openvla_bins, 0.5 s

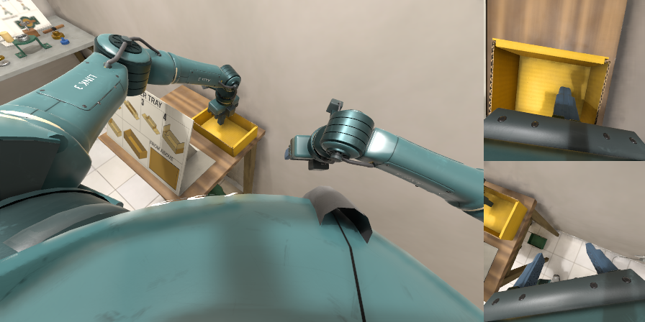R 167 -13 496, 3 14 99, 100 5 -3, 80. L -86 -161 755, -21 45 87, 69 -56 46, 0. Base. Head 22 56. Camera 553, 0 -56 -83

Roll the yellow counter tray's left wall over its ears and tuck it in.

128 128 128 128 128 128 186 130 113 95 131 129 129 0 128 128 128 128 128
